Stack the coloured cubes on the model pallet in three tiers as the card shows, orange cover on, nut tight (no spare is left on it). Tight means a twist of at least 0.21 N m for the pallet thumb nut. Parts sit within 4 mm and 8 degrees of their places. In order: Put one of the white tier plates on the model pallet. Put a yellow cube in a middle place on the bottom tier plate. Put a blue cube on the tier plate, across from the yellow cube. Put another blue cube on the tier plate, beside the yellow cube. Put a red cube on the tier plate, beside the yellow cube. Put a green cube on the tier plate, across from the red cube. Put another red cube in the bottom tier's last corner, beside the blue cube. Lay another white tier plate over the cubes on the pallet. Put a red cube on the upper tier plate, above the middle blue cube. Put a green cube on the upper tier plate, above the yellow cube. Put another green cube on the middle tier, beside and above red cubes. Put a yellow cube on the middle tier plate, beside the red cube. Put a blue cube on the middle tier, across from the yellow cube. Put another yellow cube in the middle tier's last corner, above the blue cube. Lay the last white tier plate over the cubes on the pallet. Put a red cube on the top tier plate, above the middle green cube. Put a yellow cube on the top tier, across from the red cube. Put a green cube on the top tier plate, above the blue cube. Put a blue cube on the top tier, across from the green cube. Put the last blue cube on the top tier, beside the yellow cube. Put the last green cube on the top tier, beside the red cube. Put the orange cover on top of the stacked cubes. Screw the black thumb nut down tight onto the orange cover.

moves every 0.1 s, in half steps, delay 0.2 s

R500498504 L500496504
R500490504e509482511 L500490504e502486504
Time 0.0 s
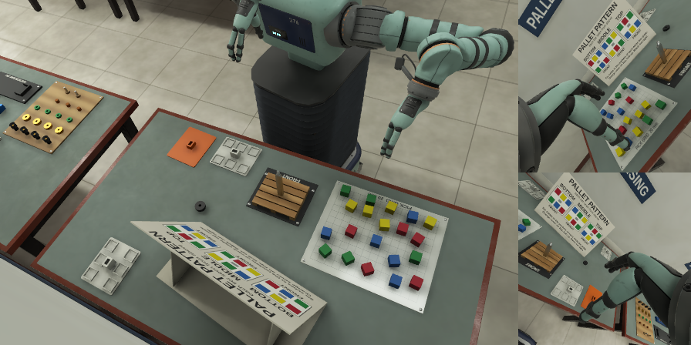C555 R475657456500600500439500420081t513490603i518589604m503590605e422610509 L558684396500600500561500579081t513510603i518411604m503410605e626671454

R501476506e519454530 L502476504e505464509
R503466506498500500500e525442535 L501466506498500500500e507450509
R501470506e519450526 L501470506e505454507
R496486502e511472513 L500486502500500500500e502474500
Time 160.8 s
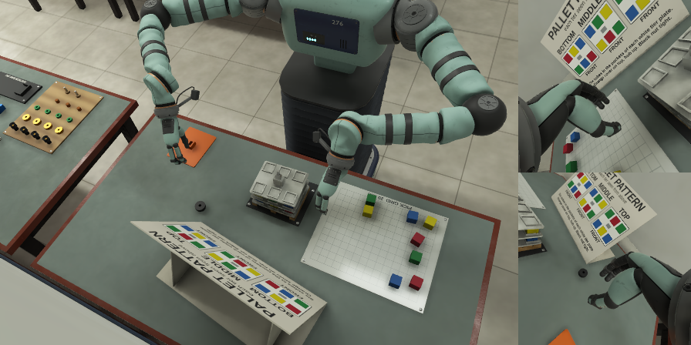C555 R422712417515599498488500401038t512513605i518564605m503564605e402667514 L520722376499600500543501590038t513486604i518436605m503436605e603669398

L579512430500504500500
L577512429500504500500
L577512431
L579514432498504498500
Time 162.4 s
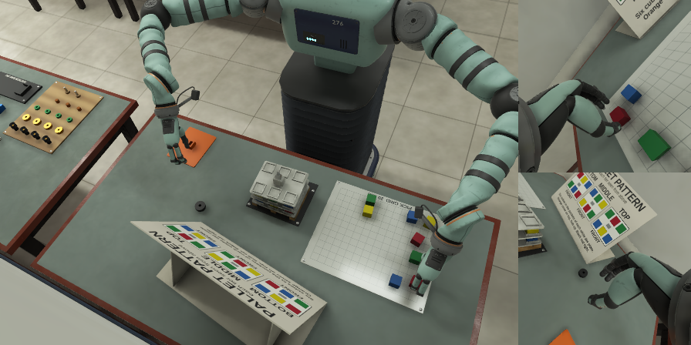C555 R422712417514599498488500401038t512513605i518564605m503564605e402667514 L570738330500600500550500586038t513486604i518436605m503436605e624672407

L498496504500502500500
hold
L498496504
hold
hold
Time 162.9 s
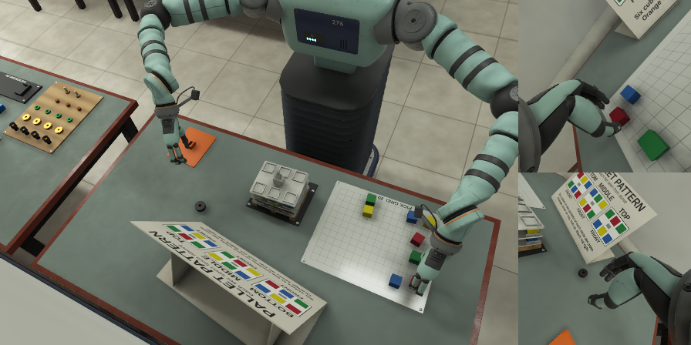C555 R422712417514599498488500401038t512513605i518564605m503564605e402667514 L570738330500600500551500586038t513486604i518436605m503436605e623672407

hold
L500510502t500495500i500505500m500505500e490502495
L502524500t500489500i500511500m500510500
L502524500t500495500i500503500m500501500
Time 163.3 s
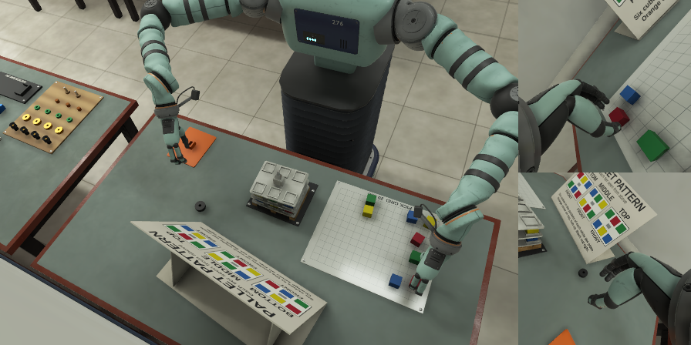C555 R422712417514599498488500401038t512513605i518564605m503564605e402667514 L569738330500600500551500586038t513486604i518436605m503436605e623672407

L502520502500500498500t501481495i500511497m500506498
L500512502t500499500i500503500m500504500
Lt500504501i500498501m500504501
Lt501489497i499508498m501503499
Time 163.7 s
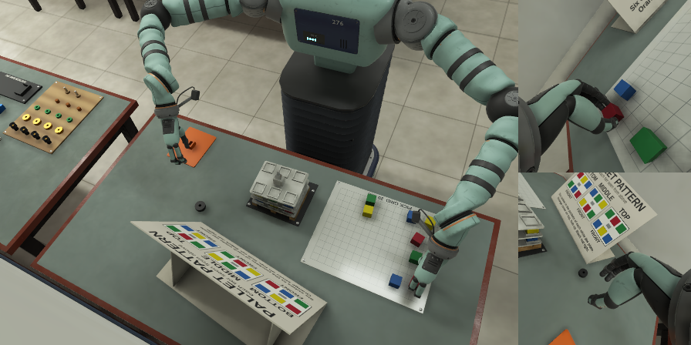C555 R422712417514599498488500401038t512513605i518564605m503564605e402666514 L569743330500600500551499586021t513476603i518443605m503442605e622674407

L500496502t503470488i499518493m501506496
L500494502t505460479i499525489m501510495
L500488504t505464481m500511495
L500474504t505464480i499526488m500513495
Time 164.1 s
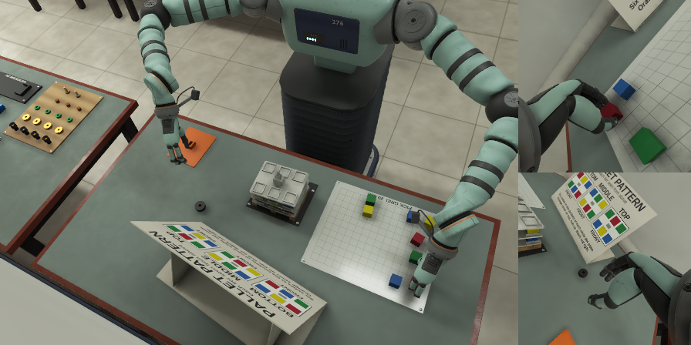C555 R422712417514599498488500401038t512513605i518564605m503564605e402666514 L569744330501600500551499586019t513476603i517444605m504443604e621675407

L498458504498502500500t505466482i499525489
L487446513500512500500t505468485i499523491m500512496
L474440523500522500500t504471487i500521492m500510497
L456446536500528500500t504473489i499519493m500509497
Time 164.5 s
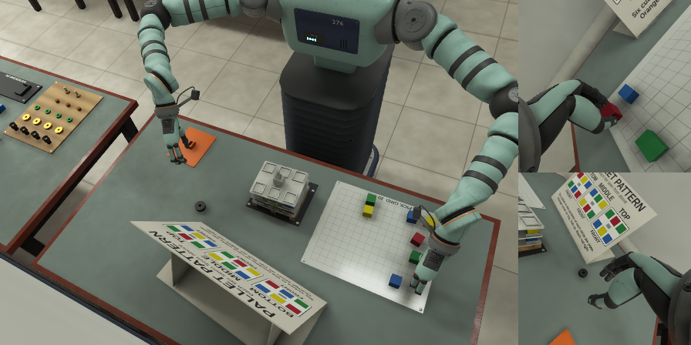C555 R422712417514599498488500401038t512513605i518564605m503564605e402666514 L569738331501600500553500585019t512475603i516444605m503444604e623672407

L441454544500532500500t503477491i494514495m500509497
L433464549502536500500t506483494i496514495m501502499
L428472553502536500500t504487496i498512496m501499500
L426476555502536502500t503489497i499512497
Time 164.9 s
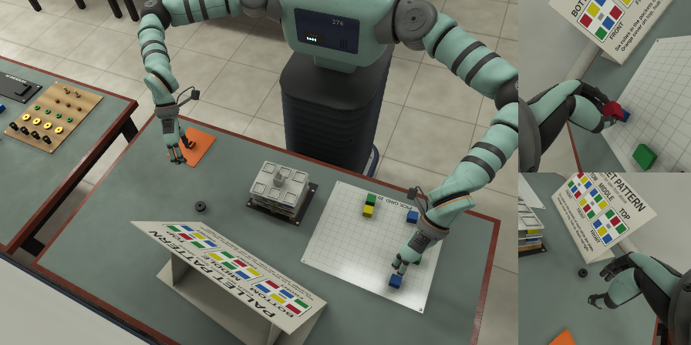C555 R422712417514599498488500401038t512513605i518564605m503564605e402666514 L556726340501600500573500568016t512473603i518442605m503448604e624668407

L428480555502536500500i499512497m500499501
L428484555500536500500t502486496i499515496m500501500
L428486555500534502500t502486495
L428488557502534500500t502490497i499512497m501500500e464506482
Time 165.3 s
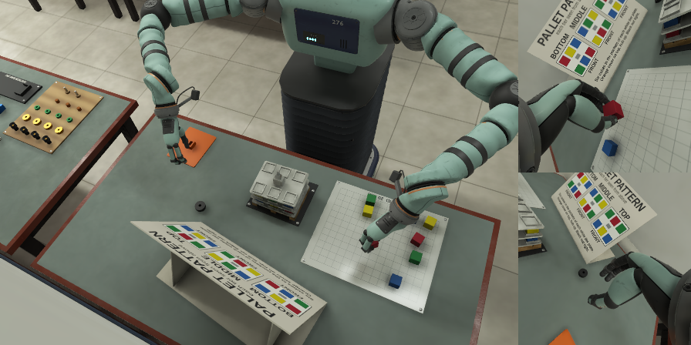C555 R422712417514599498488500401038t512513605i518564605m503564605e402666514 L542723350501600500587499549018t513474604i518442606m503446604e620668405

L428488555502536500500e456506479
L428488555502536500500
L428490555500534500500t501489497
L428490553500534502500
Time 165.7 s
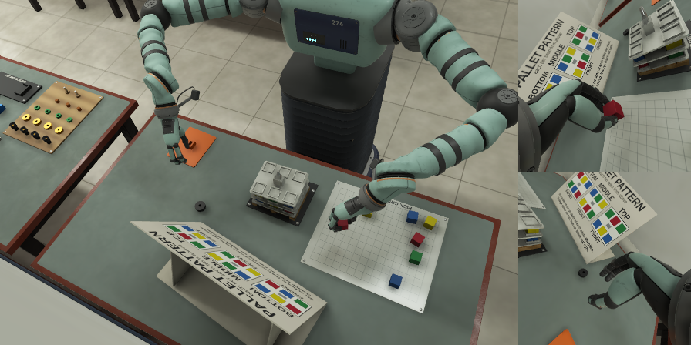C555 R422712417514599498488500401038t512513605i518564605m503564605e402667514 L525721362501600500597499523018t514474604i518443606m504446605e613669402

L428490553502536502500t501487496i499513496m500503499
L428490555502536500500
L428492555500534500500
L428492553500534502500
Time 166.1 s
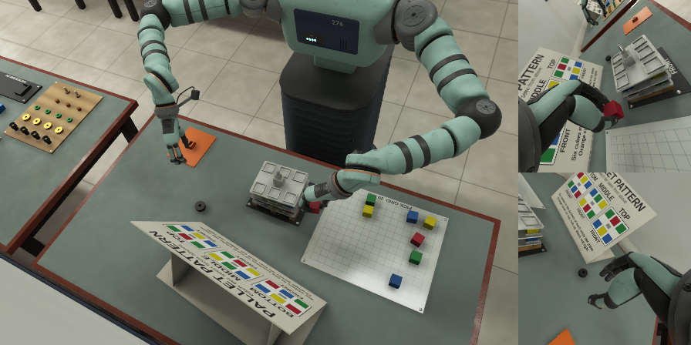C555 R422712417514599498488500401038t512513605i518564605m503564605e402667514 L509719374501600500600500496017t514475604i518443605m504446604e601672398

L428492551500534502500
L435496548500530500500
L444502539500526500500t501484495i500514496
L459508526500518502500t502482494i499515495m500502499
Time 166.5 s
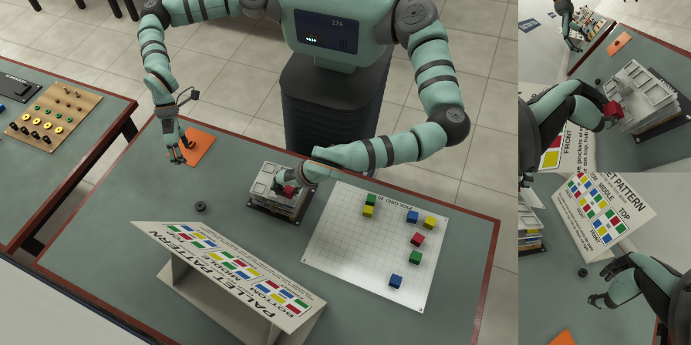C555 R422712417514599498488500401038t512513605i518564605m503564605e402667514 L492718385501600500595500470017t514475604i518444605m504447604e586675396

L476510516500510502500m500503499
L491506509t502486495i499514496m500501500
L500500504t502489497i500511497m500500501
Lt501490497
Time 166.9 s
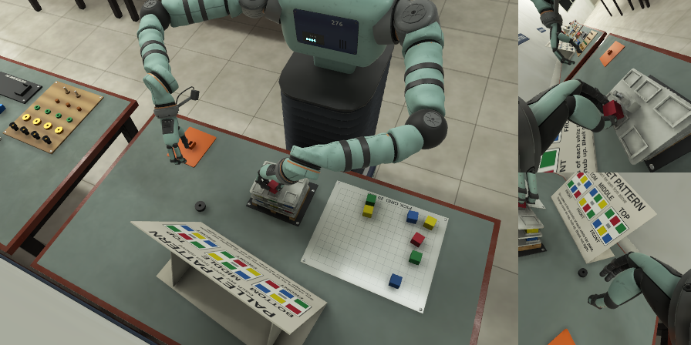C555 R422712417515599498488500401038t512513605i518564605m503564605e402667514 L484721390501600500591500459016t513474604i517444605m503447604e575677397

Lt501491497
Lt501492498i499509498
Lt501493498i499508498
L504498500500502500500i499509498m500500499
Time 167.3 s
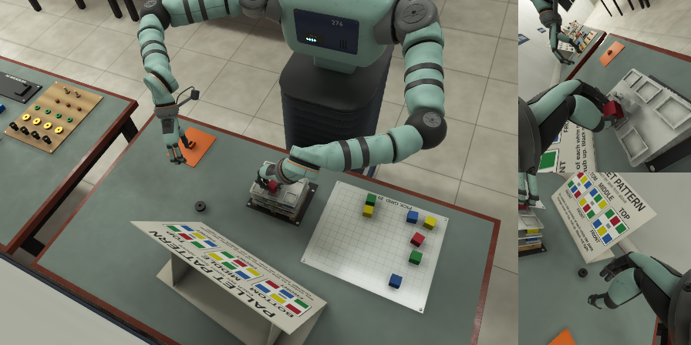C555 R422712417515599498488500401038t512513605i518564605m503564605e402667514 L484721391500600500591500459016t513474604i519444606m503446605e574677397

L506498499t502493499i499508498m500499500
Lt502494499
hold
Lt501493498i499507498
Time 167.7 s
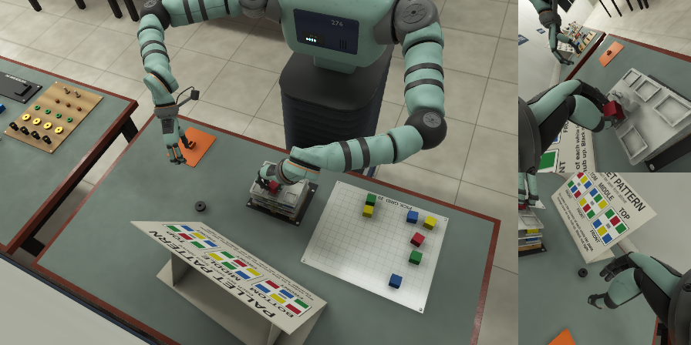C555 R422712417515599498488500401038t512513605i518564605m503564605e402667514 L484721390500600500591500458017t513475604i518444606m503446605e574678397

Lt501494498i499506498
L502496500500494500500t501495498i499505498
L502496498502484502500t501494498i500506498
L502496498504476502500t501491498i500509498e512492497
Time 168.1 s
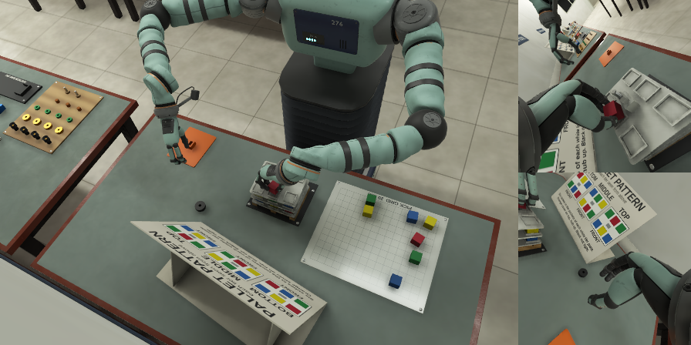C555 R422712417515599498488500401038t512513605i518564605m503564605e402667514 L484721390500600500591500459019t513476604i518443606m503445605e574678397

L504498496504474502500t501486496i500512497m500502499
L504498496504476502500t502484495i499513496m500503499
L502496496504476502500i499513496
L502498498502482502500t502486496m501502500
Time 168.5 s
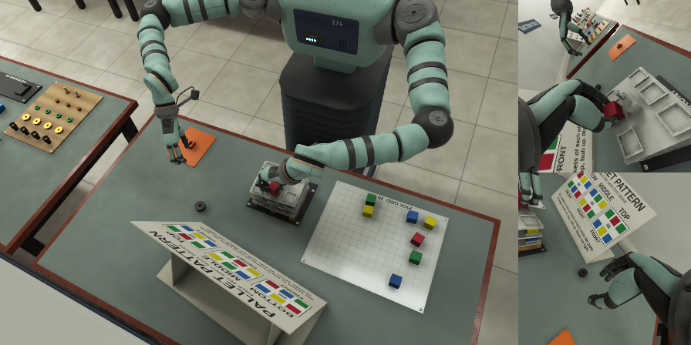C555 R422712417515599498488500401038t512513605i518564605m503564605e402667514 L484721389499600503597502475018t513475604i519443606m503446605e577676397

L502500500500492500500m501501500
L504502500
L502504502t502487497i499512497
L502506502t502488497i499511497m500500499
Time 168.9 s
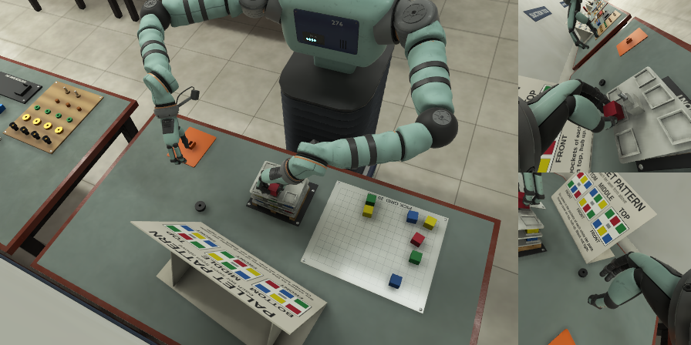C555 R422712417515599498488500401038t512513605i518564605m503564605e402667514 L484721389498600504599503486018t513475604i519443605m504447605e579676396

L502506502t502489497
Lt502491497i498509498m500499500
hold
L504498500
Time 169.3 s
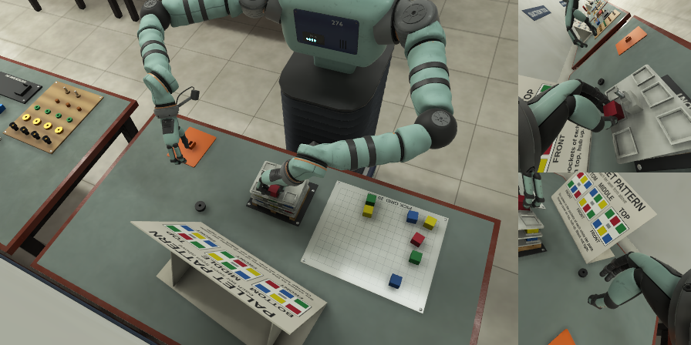C555 R422712417515599498488500401038t512513605i518564605m503564605e402667514 L484723389498600504599503486018t513475604i519443606m503446604e579677397

Lt502490497i499511497m500501500
Lt502489497i500512497
hold
L500498502500502500500
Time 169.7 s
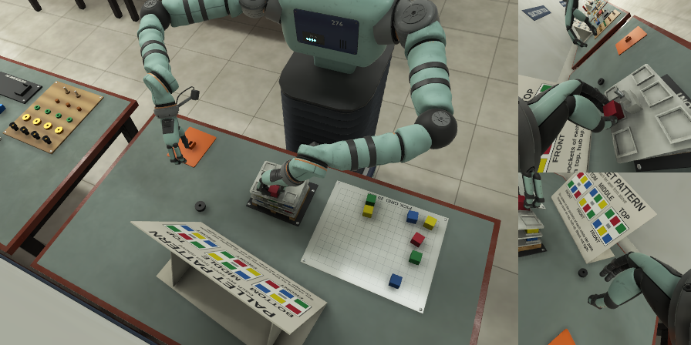C555 R422712417515599498488500401038t512513605i518564605m503564605e402667514 L484723389498600504599503486018t513475604i518442606m503446605e579677397

L500498504500506500500
L500496504500508500500
L500496502500508500500
L500498502500506500500
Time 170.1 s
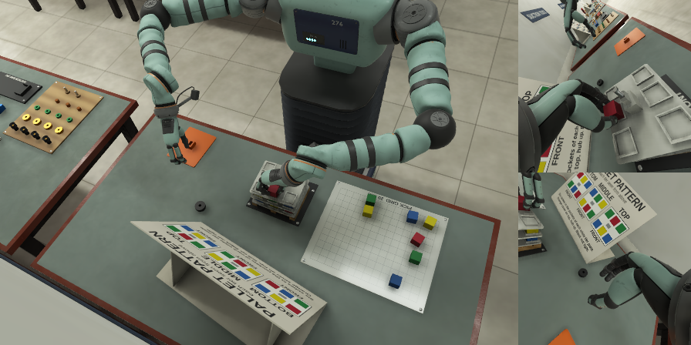C555 R422712417515599498488500401038t512513605i518564605m503564605e402667514 L484723389498600504598503483018t513475604i519443606m503446605e579677397

hold
L502496502
hold
hold
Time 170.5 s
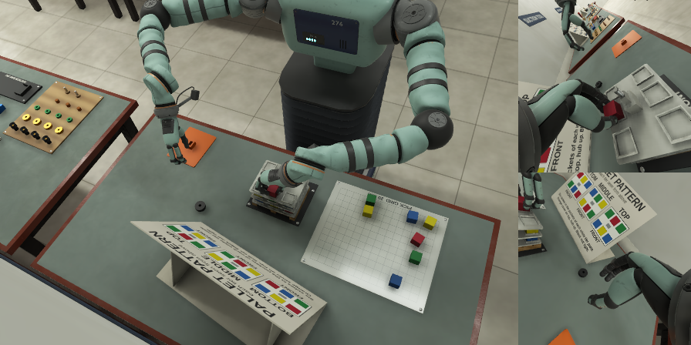C555 R422712417515599498488500401038t512513605i518564605m503564605e402667514 L484723389498600504598503479018t513475604i519443606m503446605e578677397

hold
L502498502t501495499i499506499
Lt500501500i500501500
Li500499500m500499500
Lt500501500i500498500m500498500
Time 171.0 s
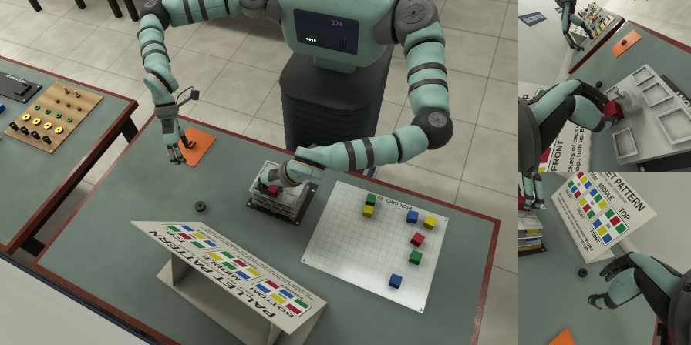C555 R422712417515599498488500401038t512513605i518564605m503564605e402667514 L483723389498600504598503479018t513475604i519443606m503446605e578677397

L504494500t500501500i500498500m500497500
L504488500t500503500i500497500m500496500
L502474500t500508500i500494499m500491500
L506462501500502500500t500508500i499495499
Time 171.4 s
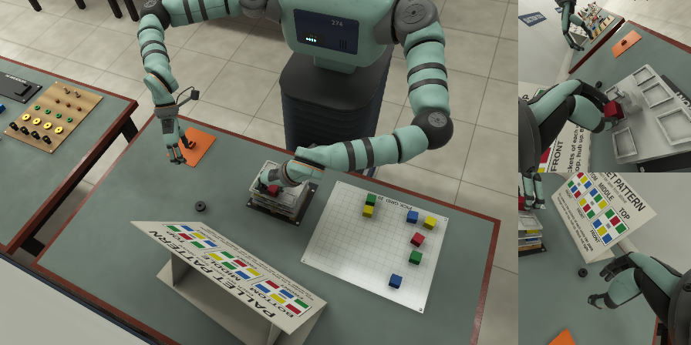C555 R422712417515599498488500401038t512513605i518564605m503564605e402667514 L484723389498600504598503479022t513477604i519440606m503444605e578677397

L519458494
L533460487498502500500i499499500
L552476485498504500500
L570494487500506500500
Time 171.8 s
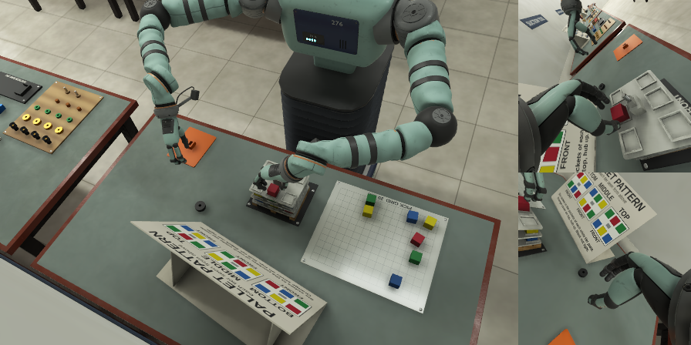C555 R422712417515599498488500401038t512513605i518564605m503564605e402667514 L485716388498600504598502479036t513484604i518435605m503436605e579674396

L585510491500506500500i500501500
L597522492498504500500
L599528492498504498500
L599532494500506498500
